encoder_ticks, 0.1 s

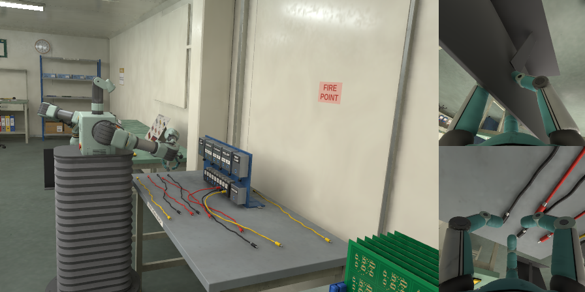R joints 71 -4 -73 78 109 -119 -67, 478 127 54, -1 12 -99, -100 -5 0, 34, tips 0 -25 133, 21 12 133, -22 13 133. L joints 78 147 -106 112 -122 68 -136, -64 678 51, -2 25 -97, 3 -97 -25, 0, tips 0 7 146, 5 -6 146, -4 -6 145. Torso joints 373. Base. Camera -179 -2113 650, 40 90 -18, 91 -40 6
2857,2007,1221,2936,3293,700,1290,34,0,-25,133,21,12,133,-22,13,133,2938,3722,838,3325,655,2820,500,0,0,7,146,5,-6,146,-4,-6,145,373,0,0,2048

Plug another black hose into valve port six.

2799,2006,1220,2917,3215,738,1239,35,0,-26,133,22,12,133,-21,12,133,2934,3725,843,3329,655,2822,500,57,0,-31,114,-35,21,97,34,20,99,373,0,0,2048
